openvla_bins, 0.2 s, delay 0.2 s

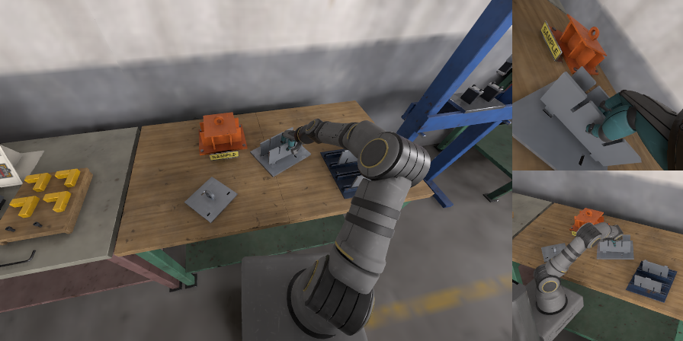R 129 -98 860, -2 53 85, -55 -72 44, 1, tips 14 32 104, 20 45 105, 5 45 105. Base. Camera 696, 0 -61 -79

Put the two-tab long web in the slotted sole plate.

128 128 128 128 128 128 0 128 128 128 128 128 128 128 128 128 128 128 128
